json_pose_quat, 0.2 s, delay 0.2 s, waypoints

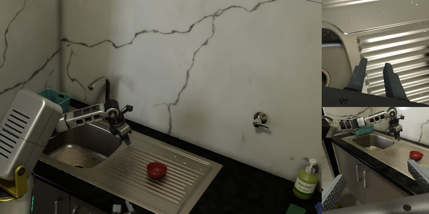R 348 -67 1080, -8 97 -22, 96 14 26, 110. L 479 545 931, 36 20 -91, 45 -89 -2, 30. Camera 223 -1062 2021, 21 85 -48, 98 -19 10
{"right": {"position": [0.348, -0.067, 1.080], "rotation": [0.399, -0.447, -0.642, -0.479], "gripper": 0.110}, "left": {"position": [0.479, 0.545, 0.931], "rotation": [0.056, -0.951, -0.227, -0.200], "gripper": 0.030}}

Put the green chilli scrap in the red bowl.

{"right": {"position": [0.348, -0.067, 1.081]}, "left": {"position": [0.449, 0.586, 0.913], "rotation": [0.054, -0.956, -0.216, -0.192]}}
